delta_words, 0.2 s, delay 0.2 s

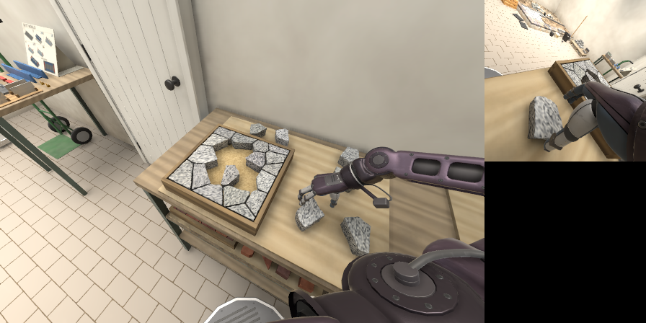R 219 488 278, 0 100 0, -99 0 14, 76, tips 13 -5 105, 20 84 105, 6 83 106, -8 34 55, -18 33 50. Base. Head -22 48. Camera 595, 0 74 67, 100 0 0

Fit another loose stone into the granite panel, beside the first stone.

R right 85 down 8 near 45 cw 3 open 1t500500500i499500500m500501500r500500500l500500499 B500500500
